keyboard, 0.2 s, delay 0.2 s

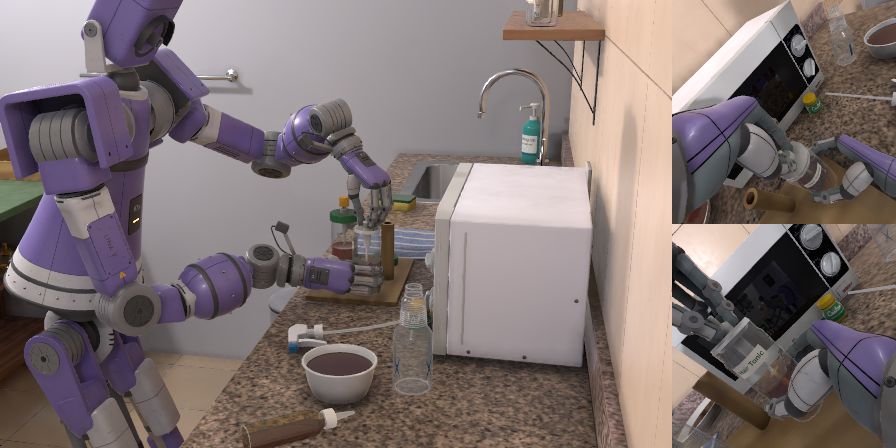R 60 586 1628, 74 21 64, 65 -1 -76, 48, tips 16 12 124, 21 74 125, 3 75 125, -13 77 121. L 57 481 1627, 0 100 0, -77 1 64, 10, tips 16 -34 125, 21 -59 126, 4 -58 125, -12 -53 122. Base. Camera 646, 0 29 96, 100 1 0

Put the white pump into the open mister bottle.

R> x15 L> x10
